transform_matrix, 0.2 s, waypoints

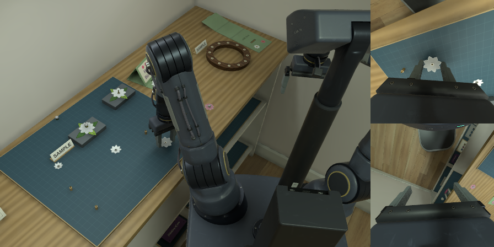R 367 -89 1110, 0 0 -100, 0 100 0, 110. L 293 333 887, 0 0 -100, -60 80 0, 44. Base. Camera -599 264 1930, 69 1 -73, 8 -99 6
right matrix: -1.000 0.000 -0.002 0.367 0.000 1.000 -0.001 -0.089 0.002 -0.001 -1.000 1.110; gripper: 0.110
left matrix: -0.800 -0.600 0.000 0.293 -0.600 0.800 0.002 0.333 -0.002 0.002 -1.000 0.887; gripper: 0.044
base: 0.000 0.000 0.000

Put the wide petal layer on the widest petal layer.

right matrix: -1.000 0.000 -0.001 0.367 0.000 1.000 0.000 -0.089 0.001 0.000 -1.000 1.110
left matrix: -0.800 -0.600 0.002 0.298 -0.600 0.800 0.002 0.337 -0.003 0.001 -1.000 0.909; gripper: 0.042
